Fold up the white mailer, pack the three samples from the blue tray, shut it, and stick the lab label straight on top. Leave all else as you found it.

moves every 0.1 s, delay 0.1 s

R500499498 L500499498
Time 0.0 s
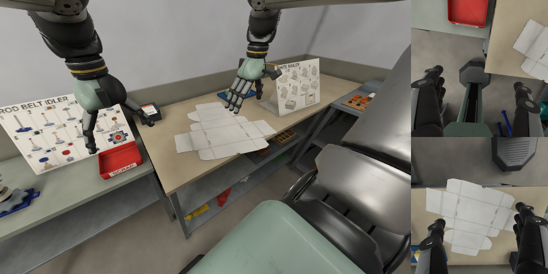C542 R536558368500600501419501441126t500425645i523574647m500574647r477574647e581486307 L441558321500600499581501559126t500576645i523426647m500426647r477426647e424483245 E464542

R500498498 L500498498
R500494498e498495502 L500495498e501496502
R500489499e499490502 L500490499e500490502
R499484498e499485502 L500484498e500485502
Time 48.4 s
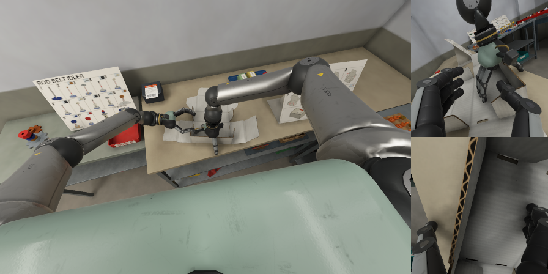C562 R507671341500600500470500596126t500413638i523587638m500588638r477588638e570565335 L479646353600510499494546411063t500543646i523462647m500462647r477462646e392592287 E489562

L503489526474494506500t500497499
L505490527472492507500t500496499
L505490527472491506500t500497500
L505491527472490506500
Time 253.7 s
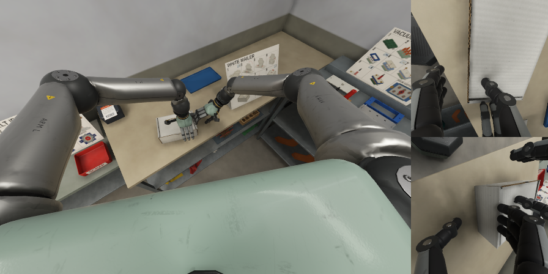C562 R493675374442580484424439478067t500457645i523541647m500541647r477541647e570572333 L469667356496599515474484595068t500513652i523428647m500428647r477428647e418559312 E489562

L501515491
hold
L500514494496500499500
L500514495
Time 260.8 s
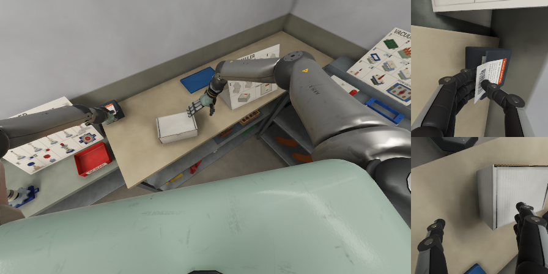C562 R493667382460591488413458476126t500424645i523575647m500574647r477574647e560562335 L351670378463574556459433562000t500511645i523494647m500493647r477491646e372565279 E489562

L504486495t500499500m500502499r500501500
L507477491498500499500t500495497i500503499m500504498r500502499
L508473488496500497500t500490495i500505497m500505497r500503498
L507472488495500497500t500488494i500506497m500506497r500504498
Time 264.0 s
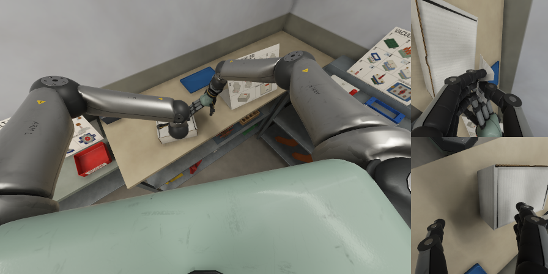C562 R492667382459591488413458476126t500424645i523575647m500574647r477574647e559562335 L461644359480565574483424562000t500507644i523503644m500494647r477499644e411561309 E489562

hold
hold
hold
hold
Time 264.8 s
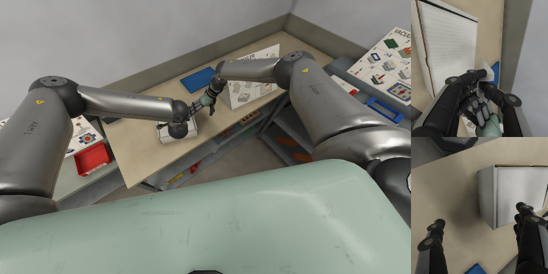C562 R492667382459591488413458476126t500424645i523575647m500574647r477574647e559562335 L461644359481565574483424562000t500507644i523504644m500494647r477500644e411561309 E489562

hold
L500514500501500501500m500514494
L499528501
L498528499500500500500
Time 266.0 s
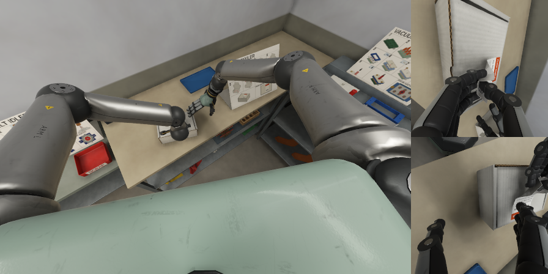C562 R492667382459591488413458476126t500424645i523575647m500574647r477574647e559562335 L461663357483578560480438576000t500507644i523504644m500494648r477500644e410565308 E489562

L500501501482501495500
L500501501482500495500
R498500498 L500502501482500495500
R489505496 L500502501482500495500
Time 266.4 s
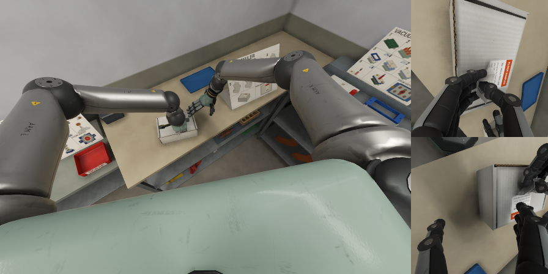C562 R492666382459591488413458476126t500424645i523575647m500574647r477574647e559562335 L461665357491594533476466591000t500507644i523504644m500495648r477500644e409561308 E489562

R480512495 L499502502482500495500
R479516495 L499504503482500495500
R484516496501501500500 L498505503482500496500
R491516497 L498506503482500496500m500518491
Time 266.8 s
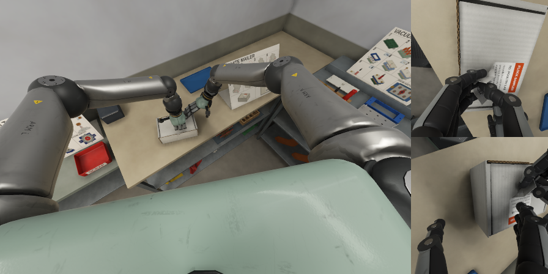C562 R485672381459591488413458476126t500424645i523575647m500574647r477574647e551567335 L461666358498600507474493596000t500506644i523504644m500492648r477500644e415561310 E489562

R498516499 L499508502482500496500t500494498r500501500
R501512498i500495501 L500508500489500497500
R501507497500499499500i500491503 Lt500491496m500513495
Ri500487505r500498501
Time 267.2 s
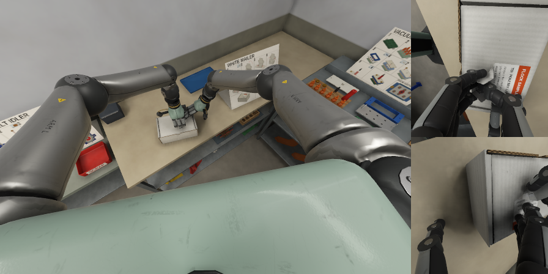C562 R483676382457590489413456478126t500424645i523583643m500575646r477576646e548571334 L460665360504599488474513596000t500505643i523504644m500492648r477500644e422562312 E489562

Ri500486506
Ri500484506m500498500r500497501 Lt500494498m500510497
Ri500483507m500498501 L501508494t500498500m500504499
Ri500482507r500497501 L501508493t500501500m500501500
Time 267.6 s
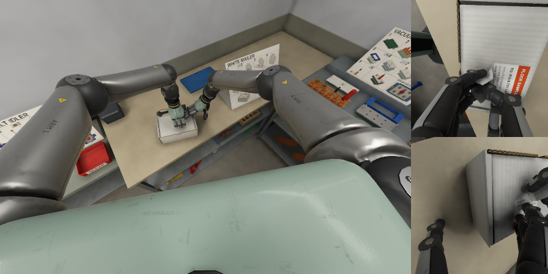C562 R483676382457589489413455477126t500424645i523582643m500575646r477575646e549571334 L461665360504599488474512596000t500504642i523504644m500491649r477501644e423562312 E489562

Ri500481507 L502508492t500502500i500499500m500500499r500499500
Ri500479508 L502508491i500498500m500500499r500498500
Ri500478508m500498500r500497501 L502508491t500502501m500499499
Ri500477508 L502507490t500504501i500496500m500496499r500496500
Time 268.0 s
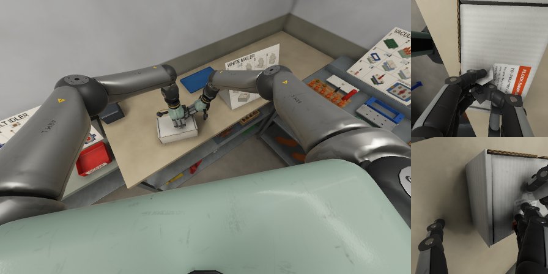C562 R483676382456589488414455477126t500424645i523580644m500574647r477575646e549570333 L461666359504599488474512596000t500505641i523503644m500490649r477500644e422562312 E489562

Ri500477508 L503507489t500510503i500490501m500491499r500490501
Ri500489504 L502506491t500517504i500485502m500490498r500486502
Rm500499501 L501504492t500522504i500484502m500487498r500484502
Ri500490503 L501503492t500525502i500483501m500483498r500485501
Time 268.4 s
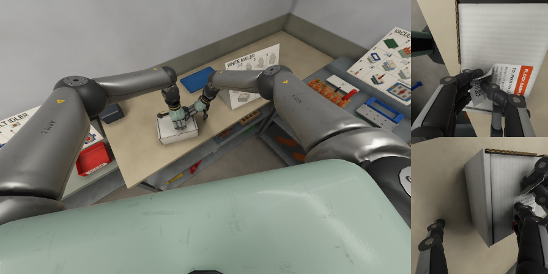C562 R483676381457589488414455476126t500425645i523571648m500574646r477575646e549570333 L461667358504599488474512596007t500513643i523494645m500488646r477491645e421563311 E489562

Ri500490503 L501502492t500529502i500483501m500475499r500486501
Ri500491503r500496502 L501502492t500535502i500484501m500470501r500487501
L500502492t500535501i500489501m500468501r500490500
Ri500492503m500498501 L500503491t500534501i500493500m500464500r500494500
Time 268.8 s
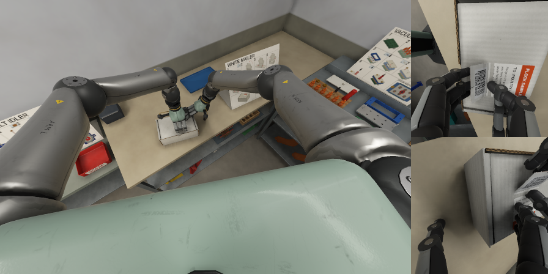C562 R483676381457589488414455476126t500425645i523572647m500575646r477575646e549570333 L462667357503599489474512596025t500527642i523473647m500485643r477472647e420563311 E489562

L500504492t500530500i500497500m500477501
Lt500522500m500502502
Ri500493502m500498501 L498506499t500514500m500511502
Rr500495502 Lt500508501m500511501
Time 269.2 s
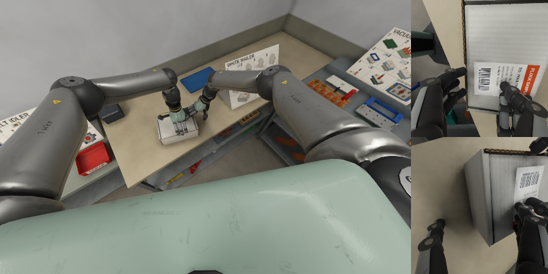C562 R483676382457590488414456476126t500425645i523572648m500575647r477575646e548571334 L462666355503599489474512596073t500550643i523468647m500459646r477469647e419563312 E489562

Ri500494502 L498506499498500500500t500505502
Ri500494502m500497501 Lt500502502m500503500
Lt500500502
Ri500495502r500494502 Lt500498502
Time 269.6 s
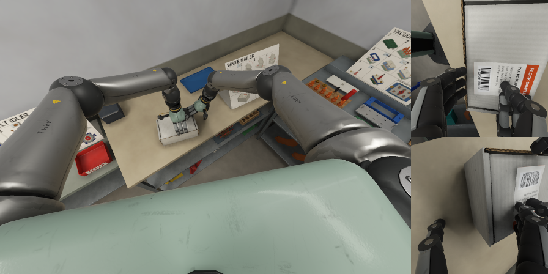C562 R483676382457590488414456476126t500425645i523572647m500575647r477575646e548571334 L462666356503599489474511596064t500548644i523468647m500467646r477468647e419562312 E489562

Lt500496502
Lt500495502
Lt500493501
Ri500495501m500496501r500493502 Lt500492501
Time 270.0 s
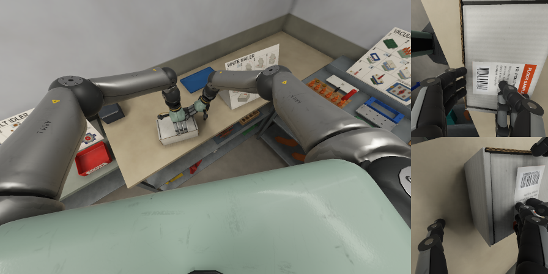C562 R483676381457590488414455476126t500425645i523573647m500575646r477575646e549571334 L462666356503599490474511596060t500545646i523468647m500467646r477468647e419562312 E489562

L499508495t500491501
Ri500496501 Lt500490500
Rr500493503 Lt500489500
Lt500488499
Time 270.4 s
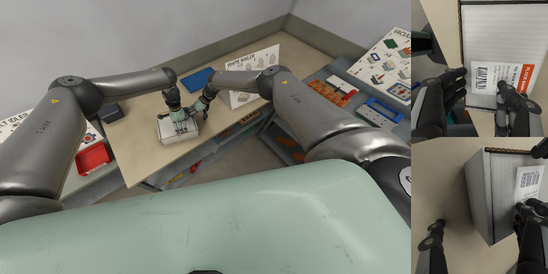C562 R483676381457590488414455476126t500425645i523573647m500574646r477575646e549571334 L462666356503599490474511596058t500543646i523468647m500467646r477468647e419562311 E489562

Ri500497502 Lt500488499
Rm500496502 Lt500489499
Ri500497502r500492503 L499504493501500502500
L499495492511499505500t500493500
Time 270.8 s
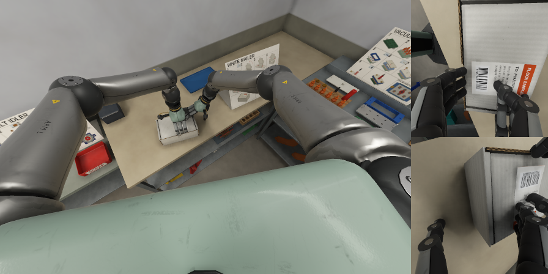C562 R483676381457590488414455476126t500425645i523573647m500575646r477575646e549570334 L462666356503599490474511596049t500534645i523468647m500467646r477468647e419562311 E489562

Rm500495502 L498485493519498506500t500496500
Rr500491503 L498479493523497506500t500502500
L497481496523497506500t500504500e485488496
Ri500497501m500495502r500491503 L496484504520498506500
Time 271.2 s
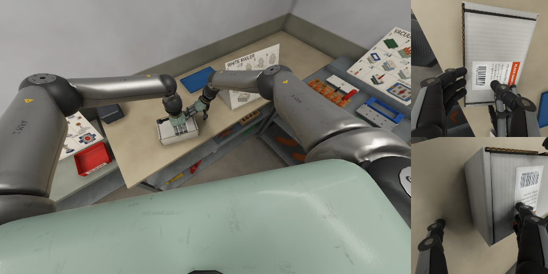C562 R483676381457590488414456476126t500425645i523573647m500574647r477574646e549570334 L461659354492597523472476593046t500531645i523468647m500468646r477468647e408558308 E489562

L492490517514499504500
Ri500498500r500492503 L487499532507500502500
L482504545503500501500
L481507547
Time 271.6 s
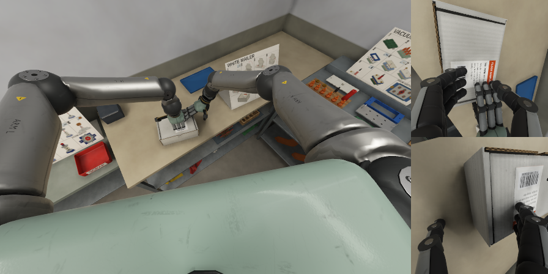C562 R483677381457590488414456476126t500425645i523573647m500574647r477574646e549571334 L457657364488593536472462588048t500533645i523468647m500468646r477468647e407556308 E489562

L483509542
Ri500499501 L490513527
L495516512
L501513495
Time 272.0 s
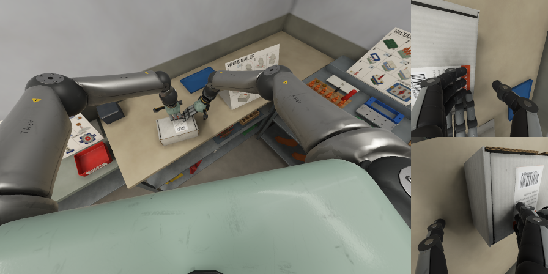C562 R483677381457589488414455476126t500425645i523574647m500574647r477575646e549571333 L451663380488593536472462588048t500533645i523468647m500468646r477468647e411560309 E489562

L505508482
Rr500491504 L507504474e494500498
L509504470i500497500
L509504468i500496501m500497501r500497501
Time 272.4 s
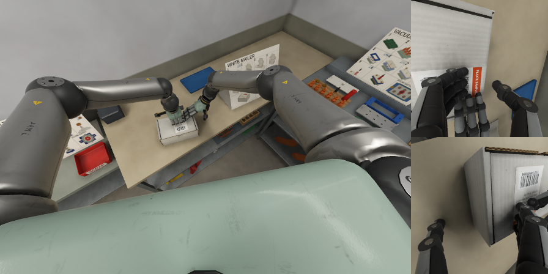C562 R483676381457590489414456476126t500425645i523574647m500574647r477575647e549570334 L453665373488592536472462588046t500533645i523471646m500470646r477471646e410561309 E489562

Rr500490503 L509504468i500495501r500496501
L509504469r500495501
R502503497500500497500 L508504473i500494501m500496502
R504501492500498497500i500499500 L504503484m500495502r500494501
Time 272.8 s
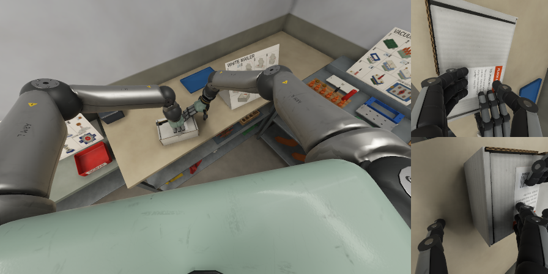C562 R483676381457590489414455476126t500425645i523574647m500574647r477574647e549570334 L457665361488592537472462588045t500533645i523471646m500471646r477471646e407561308 E489562

R506501485500497497500m500495501 L501503493i500493501r500493501
R509502478500497498500 Lm500493501
R510502472 Li500492501m500492501r500493501
R511502470i500501500m500498501 L501503496r500493501
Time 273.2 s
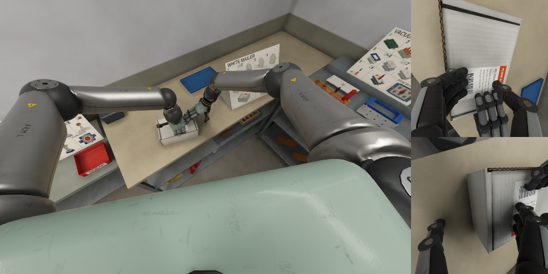C562 R485676375458590487414456473126t500425645i523573647m500572647r477572647e555569334 L458665358488592536472462588045t500533645i523470646m500471646r477470646e407562307 E489562

R509502474r500494502 Li500492502m500491501r500492501
R506502485m500499501
Rm500499501r500495502 Lm500492501
Rm500499500 Li500492501m500492501
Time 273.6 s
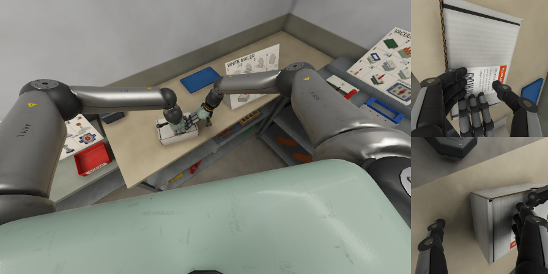C562 R487676368458590487414456473126t500425645i523574647m500572647r477572647e564568334 L458665358488592536472462588047t500533645i523469646m500469646r477468646e406562307 E489562

Rm500499500r500496502
R502496497m500501500e496494502 L500497495t500503500i500489501m500489501r500491501
R504484498r500496501 L500479491t500507500i500485501m500485501r500487501
R508472499m500501500r500497501 L498462486t500510500i500483500m500483499r500487500
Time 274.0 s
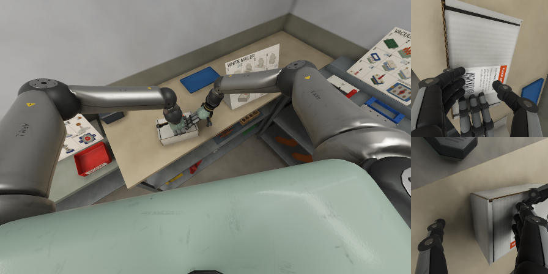C562 R488674367459590487414457473126t500425645i523574647m500573647r477569649e565565334 L458661356488593536472462588058t500535645i523460648m500459647r477460647e406559306 E489562

R514467499501500499500r500503499 L494457479t500511500i500492499m500493499r500493499e485472497
R522467498r500505498 L489460472t500509500i500499499m500499499r500498499
R529469497m500501499 L485464469m500503500e482468492
R534469497r500503499 L483466468499499500500i500502500e487455492
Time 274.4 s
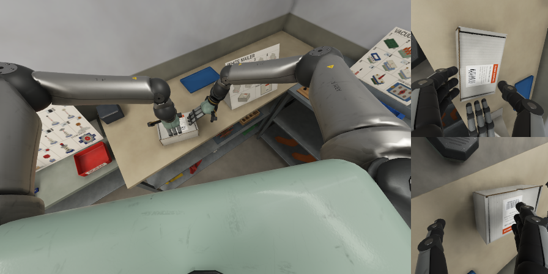C562 R495661367459591488414458472126t500425645i523574647m500573647r477572648e573558334 L454646348488592537472461588075t500545645i523453647m500453646r477454646e400550305 E489562

R536471496 L483467469e486457489
R538470496 L485471473499500500500i500501500e486465487
R537470496 L492485484e494481493
R531475497 L498496494
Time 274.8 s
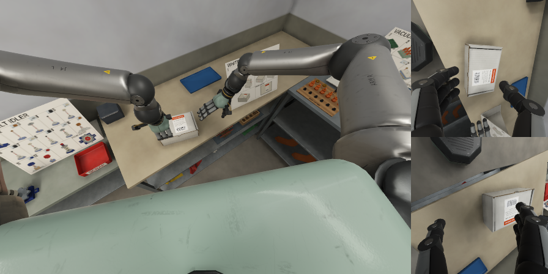C562 R511649366459590488414457472126t500425645i523574647m500574646r477574647e588550330 L448633336489592537472462588075t500547645i523454647m500454647r477454646e393533300 E489562

R517486498 L500500499
hold
hold
hold
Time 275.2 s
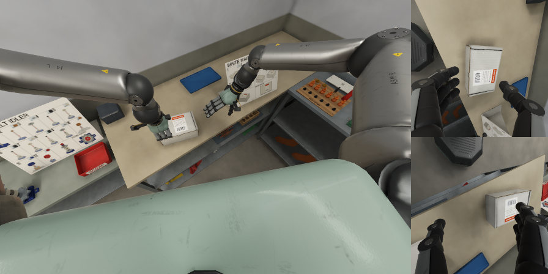C562 R517644365459590487414457472126t500425645i523574647m500574646r477574647e595546327 L447633336488593536472462588075t500547645i523454647m500454647r477454646e393532300 E489562

hold
hold
hold
hold
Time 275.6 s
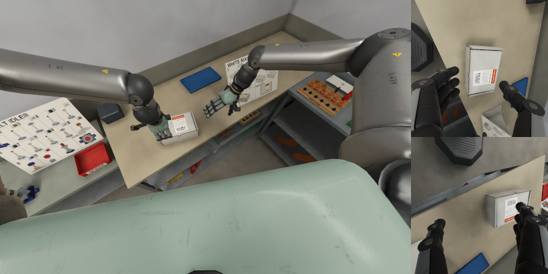C562 R517644365459590487414457472126t500425645i523574647m500574646r477574647e596546327 L448633336488593536472462588075t500547645i523454647m500454647r477454646e393532300 E489562

R499500500
hold
hold
R499499498
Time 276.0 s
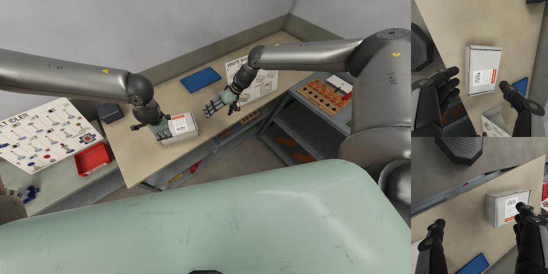C562 R517644365459590487414457473126t500425645i523574647m500574646r477574647e595546327 L448633336488593536472462588075t500547645i523454647m500454647r477454646e393532300 E489562

hold
hold
hold
hold
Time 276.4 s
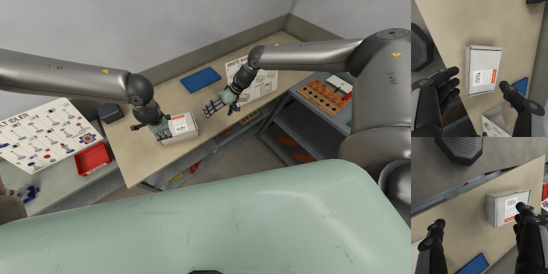C562 R517644365459590487414457472126t500425645i523574647m500574646r477574647e595546327 L448633336488593536472462588075t500547645i523454647m500454647r477454646e393532300 E489562

hold
hold
hold
hold
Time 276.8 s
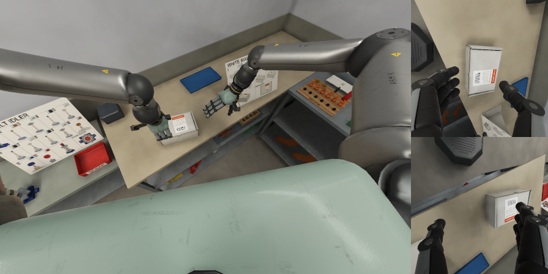C562 R517644365459590487414457472126t500425645i523574647m500574646r477574647e595546327 L448633336488593536472462588075t500547645i523454647m500454647r477454646e393532300 E489562

done
